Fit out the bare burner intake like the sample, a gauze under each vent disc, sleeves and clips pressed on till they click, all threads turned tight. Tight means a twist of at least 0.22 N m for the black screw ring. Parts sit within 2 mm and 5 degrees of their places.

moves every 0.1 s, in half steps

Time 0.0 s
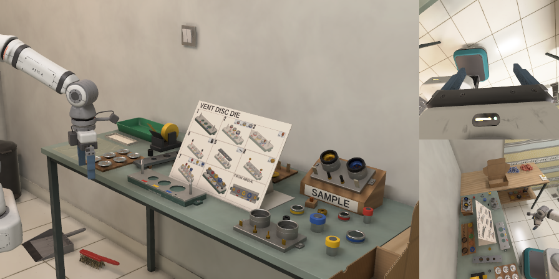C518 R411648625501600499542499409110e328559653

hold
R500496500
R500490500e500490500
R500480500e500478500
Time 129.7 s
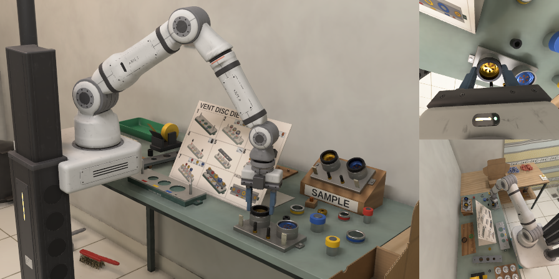C518 R539673613500600500590500457056e485543637

R497498500500616503500
R496498501501616502500
R496498501501616502500
R496498501500616503500
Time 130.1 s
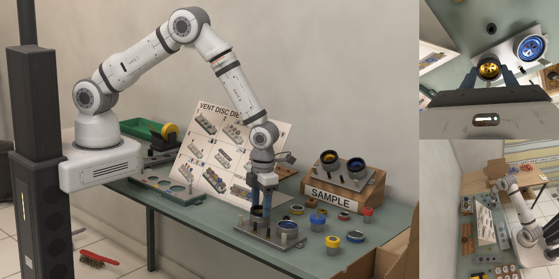C518 R539673613501600500530500404056e485543637

R496498501500616503500
R494498502501616502500
R494498502500616500500
R495498504501616502500
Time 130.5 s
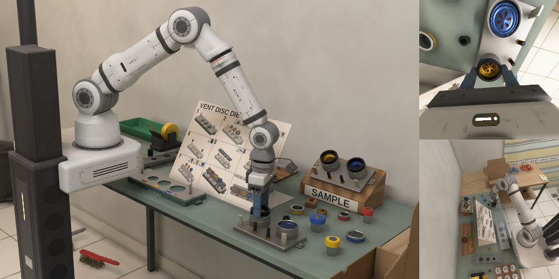C518 R539673613501600500450500413056e485543637

R495498504501616502500
R495498504501616502500
R495498504500616503500
R497498505501616502500
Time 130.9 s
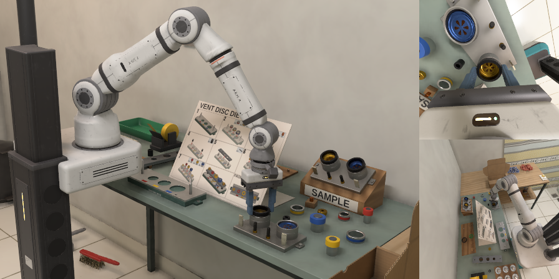C518 R539673613501600500402500478056e485543637

R497498505501616502500
R498498504501616502500
R498498504501616502500
R498498504501616502500
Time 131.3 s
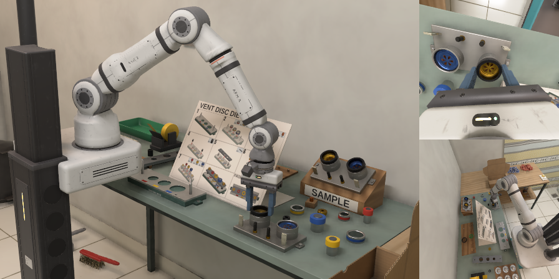C518 R538673613500600500418501557056e485543637

R498498504501616502500
R500498503501616502500
R500498503501616502500
R500498503501610502510
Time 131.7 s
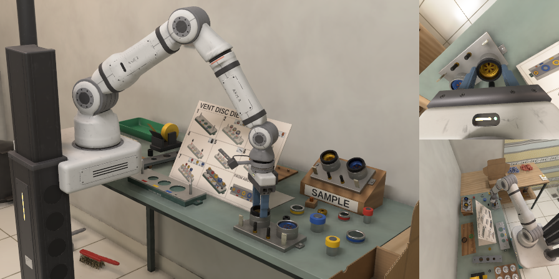C518 R538673613500600500486500599056e485543637

R500498503500572500508
hold
hold
R500498500501492502500
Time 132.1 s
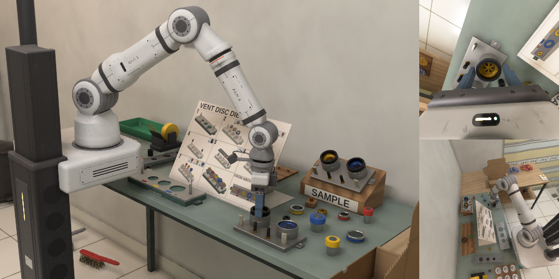C518 R538673613500600500518500598064e485543638

R500498500501458502500
R500500500500418500500
R500500500502396499500
R500500500502392499500
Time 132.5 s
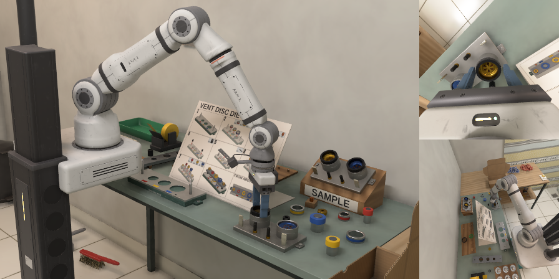C518 R538673613500600500471500596064e485543637

R500500500500394500500
R500500500500394500500
R500500500500392500500
R499500498502392499500
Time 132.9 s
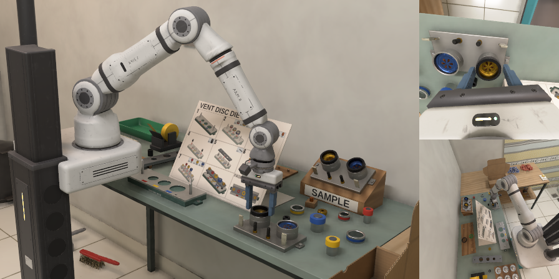C518 R538673613500600500413500549064e485543638

R500500500502392499500
R500498500500392500500
R500498500500392500500
R500500500500392500500
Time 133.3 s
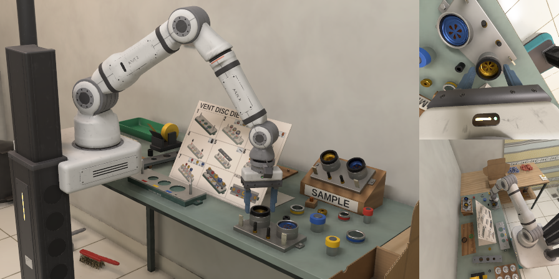C518 R538673613500600500403500474064e485543638

R500500500502394499500
R500500500500400500500
R500500500500434500500
hold
